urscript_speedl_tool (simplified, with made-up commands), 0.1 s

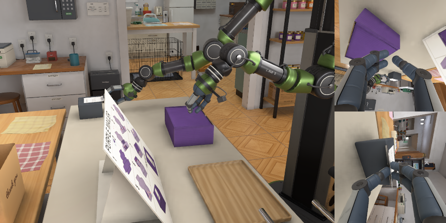R -305 464 1416, -95 17 -26, -17 -98 -5, 0, tips 0 -7 145, 12 7 146, -12 7 146. L 90 375 1008, -31 87 39, -73 5 -68, 7, tips 0 12 146, 12 -11 147, -12 -11 147. Base. Camera 545, 0 36 93, 100 1 0

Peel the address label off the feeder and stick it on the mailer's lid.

right: speedl(in_tool([0.000, 0.089, -0.053, 0.00, 0.00, 0.00]), a=5)
right: rq_move(255)
right: set_thumb([0.000, 0.000, 0.000])
right: set_index([0.000, 0.000, 0.000])
right: set_middle([0.000, 0.000, 0.000])
left: speedl(in_tool([0.000, 0.000, 0.000, 0.00, 0.00, 0.00]), a=5)
left: rq_move(241)
left: set_thumb([0.000, 0.000, 0.000])
left: set_index([0.000, 0.000, 0.000])
left: set_middle([0.000, 0.000, 0.000])
set_base([0.000, 0.000, 0.00])
